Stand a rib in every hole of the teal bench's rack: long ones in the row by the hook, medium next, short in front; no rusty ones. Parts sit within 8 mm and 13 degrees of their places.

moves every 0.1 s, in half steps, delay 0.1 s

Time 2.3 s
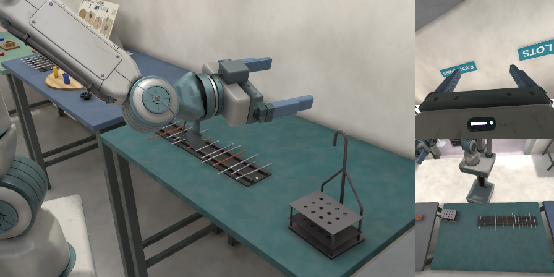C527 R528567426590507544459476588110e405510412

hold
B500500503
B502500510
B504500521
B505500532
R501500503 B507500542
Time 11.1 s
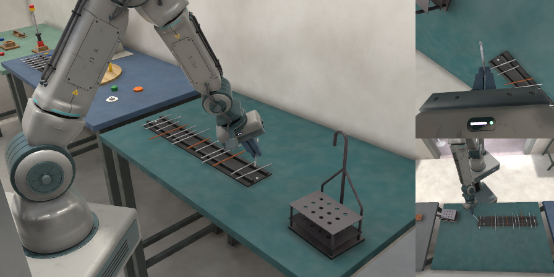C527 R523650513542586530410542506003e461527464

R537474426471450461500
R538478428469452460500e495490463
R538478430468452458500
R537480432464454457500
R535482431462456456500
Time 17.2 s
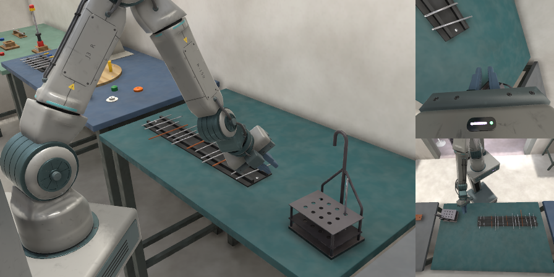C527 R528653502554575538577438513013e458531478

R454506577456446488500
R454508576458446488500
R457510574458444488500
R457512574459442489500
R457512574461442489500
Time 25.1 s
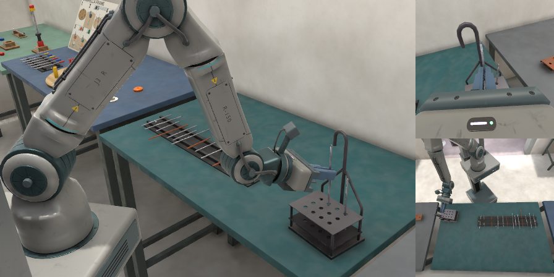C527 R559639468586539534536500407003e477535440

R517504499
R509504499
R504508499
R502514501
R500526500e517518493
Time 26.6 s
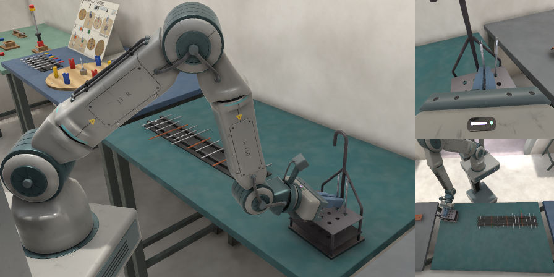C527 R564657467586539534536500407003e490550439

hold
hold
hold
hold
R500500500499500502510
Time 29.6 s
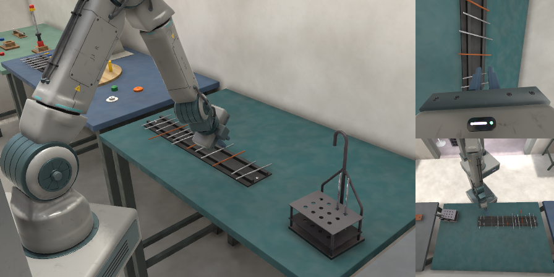C527 R499655544531574559546434559013e453531484

R445512585466454470500
R445512583464456467500
R448514582464454469500
R449516580463454471500
R452518577463454471500
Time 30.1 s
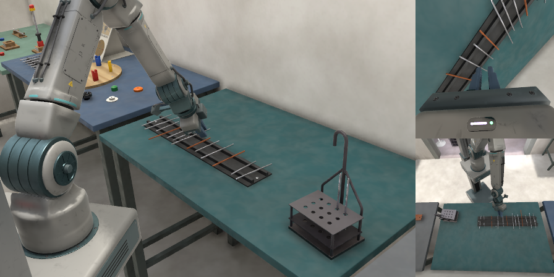C527 R484658567530584546495453588013e436537501

R450522576463452473500
R454524569463456479500
R464522558468460483500
R471520545475468487500
R476516530481478494500
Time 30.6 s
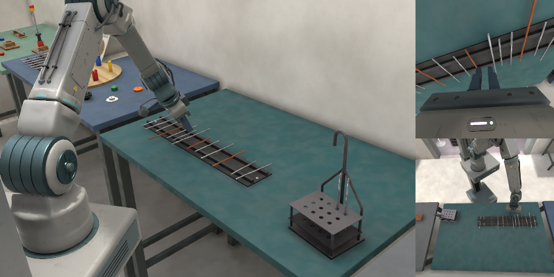C527 R472664586533590529450490586013e434547512

R488510517489486496500
hold
R497500501
hold
R500500500
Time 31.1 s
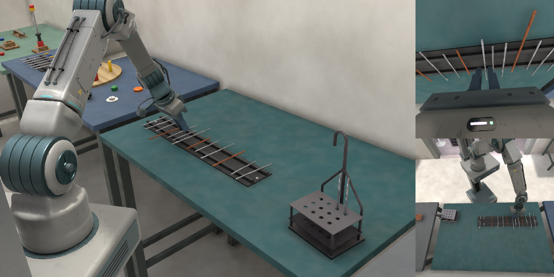C527 R469667591533591525440501580013e435551515

R505510504
R513528511
R519540513
R517540512
R512532508
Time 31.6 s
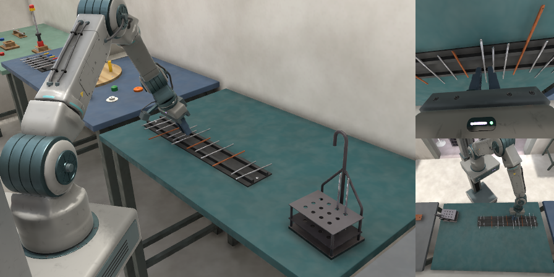C527 R471672593533591525440500580013e437556518

R507522504
R504514501
hold
hold
R500500500500500500487
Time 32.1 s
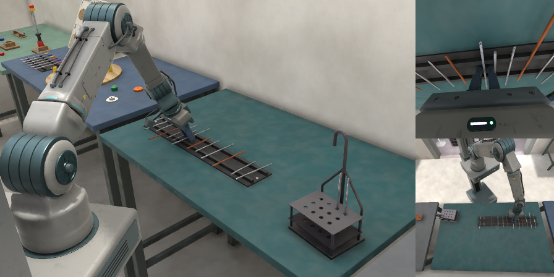C527 R473677594533591525440500580013e438561520

hold
hold
hold
R500498500
R500486500
R499472497
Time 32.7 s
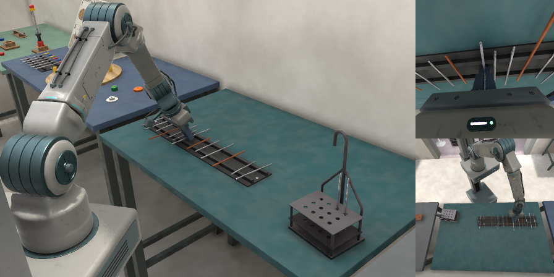C527 R473677594533591525440500580003e438561520

R494454494
R490446491
R492462493
hold
hold
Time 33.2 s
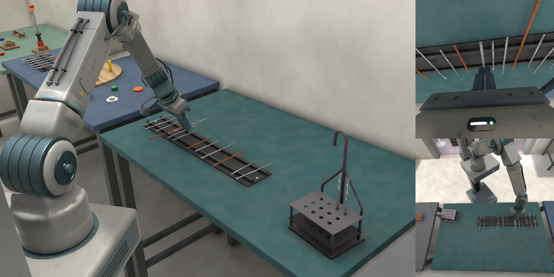C527 R471667592533591525440500580003e437553515

hold
R508494490508508502500e491488495
R516486478515518507500e487476487
R523476463522528509500e487462477
R531472449529538514500e483456469
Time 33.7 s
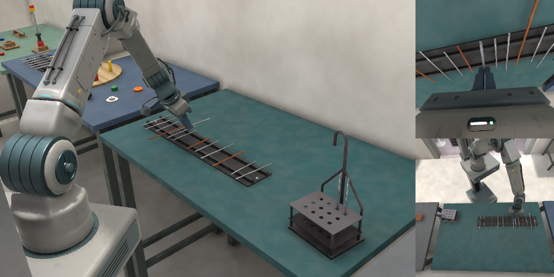C527 R474665589533590528448492585003e436550514

R539470437536544518500e485452463
R545468428539548521500
R546470423538550525500
R544472422537548527500
R547472421537548529500
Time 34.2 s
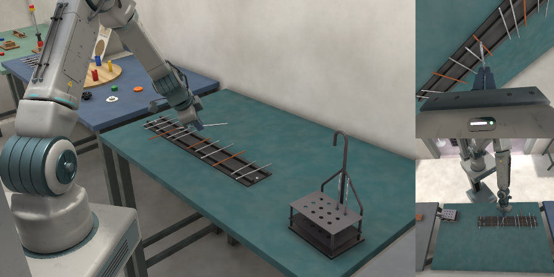C527 R485657571532584544492456589003e434538504

R548472417536548531500
R549474415536548531500
R549476415534548530500
R549476413535548528500
R552478412534550526500
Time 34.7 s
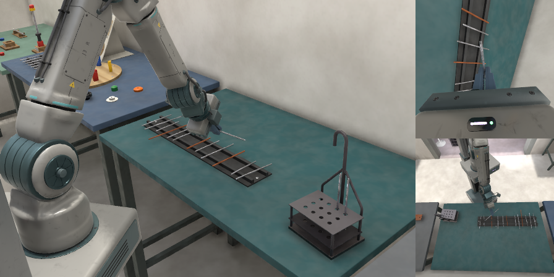C527 R498649548533575557545434561003e447529486

R553478410534552526500
R555478411532552523500
R555478411534554519500
R557482409532554519500
R559482410532554517500
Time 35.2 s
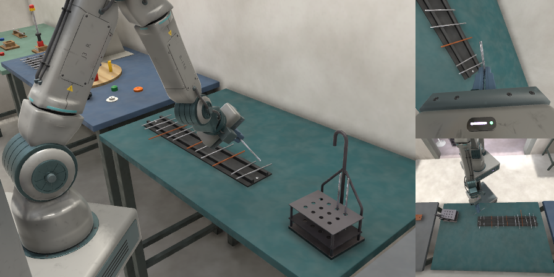C527 R512643524548565559577436507003e454525470

R560482408535554516500
R560484408535554514500
R561486409535554514500e524504459
R565488410538554512500
R567490410541552511500
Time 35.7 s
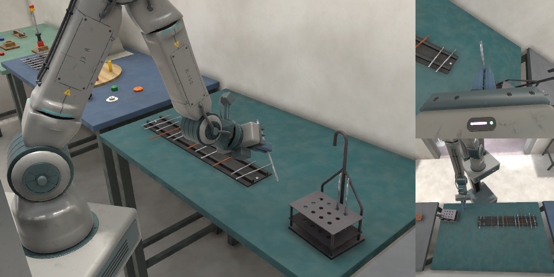C527 R529639499568555550573456449003e459524458

R570492414543548510500
R574496417544546508500
R570502428540540507500
R562504445534534505500
R548504463526524504500
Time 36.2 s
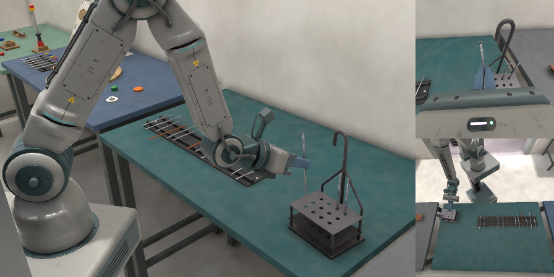C527 R548638477582544537545489412003e469529449

R532506479516516501500
R516504490508508501500
hold
R500498500
hold
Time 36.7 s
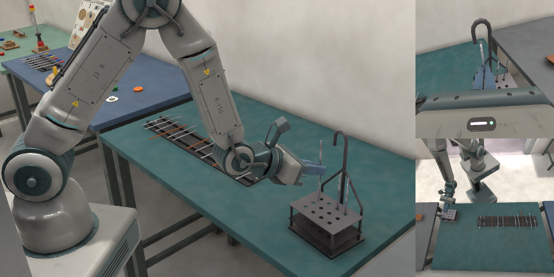C527 R554639473585541533536500407003e474532446

R502500501500500500508
R513500500
R521502499
R524504497
R521502499
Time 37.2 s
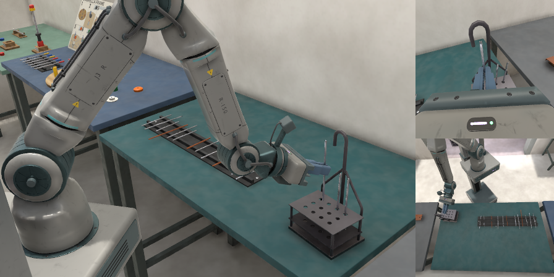C527 R557639473585541533536500407003e475533446

R515504499
R508506501
R502512501
R500520500
R500534500
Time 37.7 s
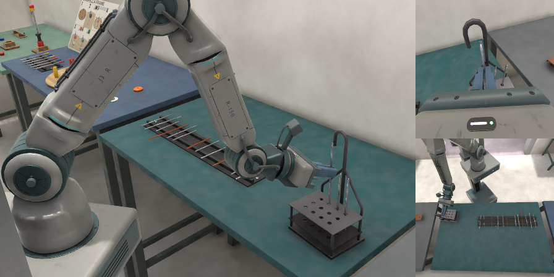C527 R560641473585541533536500407003e477535446

R500546500
R500552500e537540497
R500552500
R500542500
R499528502
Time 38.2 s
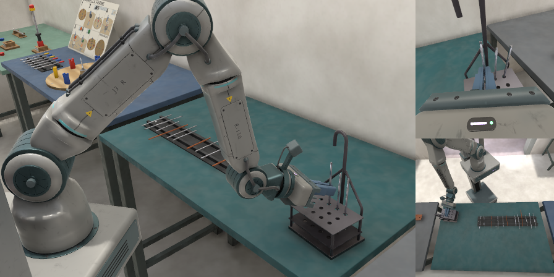C527 R560654472585541533536500407003e485544446

R498516499
R498508499
R500502500
hold
R500500500
hold
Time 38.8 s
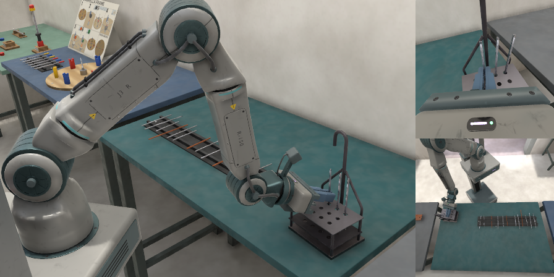C527 R560657473585541533536500407003e488548446

R500500500500500500510
hold
hold
hold
R498498499
R485492495
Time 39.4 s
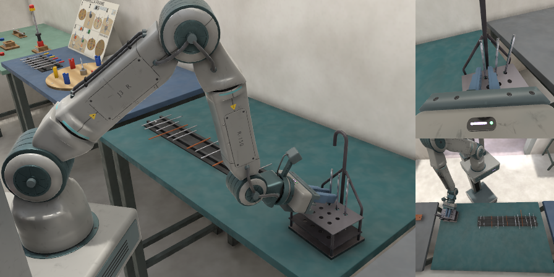C527 R560657473585541533536500407013e488548446

R471486493498498499500
R453482503490490499500
R438484524481480500500
R428486554468468500500
R424490578461458498500
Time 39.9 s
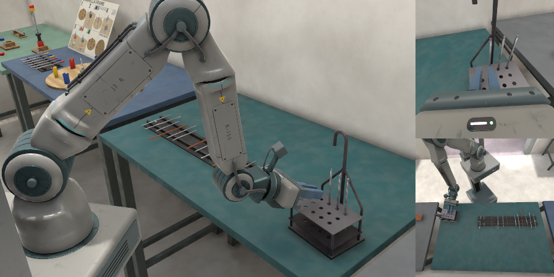C527 R550654474582544536543493410013e483542448

R424494591459452497500
R425498595459452495500
R427498596460452493500
R428500598462452494500
R428500598463450492500
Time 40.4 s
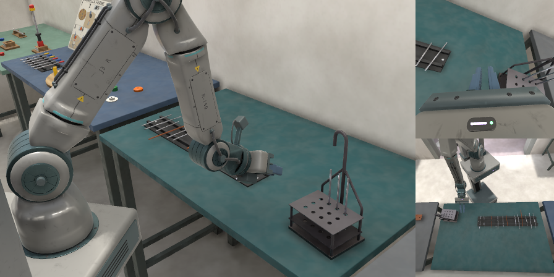C527 R530652498566557549574462445013e471533462

R428500598465450491500
R428502598466450489500
R430502599468450488500
R430502599469452486500
R430504599469452486500
